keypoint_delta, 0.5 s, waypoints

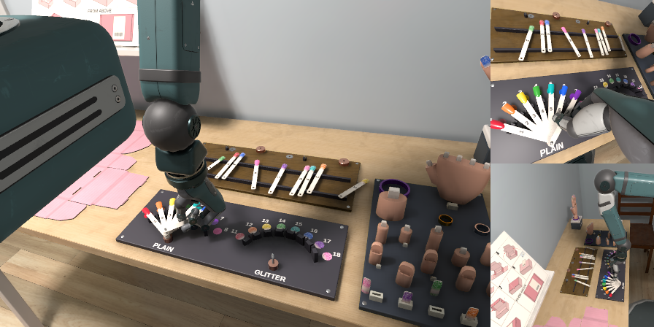R -149 440 444, -55 83 -8, 79 55 28, 0, tips 44 44 119, 20 46 120, 5 40 64. Base. Camera 1273, -5 56 83, 100 9 0

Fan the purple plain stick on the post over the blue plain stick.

R500500500500500500501500500t500502500i500500499m500500500 B500500500
